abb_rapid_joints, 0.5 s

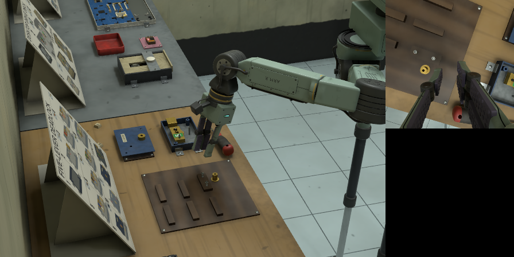R joints -77 106 81 117 85 81 -68, 697 125 74, 28 6 -96, 41 -91 6, 25. Torso joints 577. Base. Camera 982 1520 1063, -15 -82 -55, -98 18 -1
MoveAbsJ [-76.5,106.1,80.9,117.4,85.3,81.0,-68.3], vmax, fine, tool0;
g_MoveTo 24.9;
Set_torso [577.1];
Set_base [0.0,0.0,0.0];

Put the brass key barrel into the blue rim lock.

MoveAbsJ [-78.9,104.0,83.0,111.7,81.8,86.0,-35.7], vmax, fine, tool0;
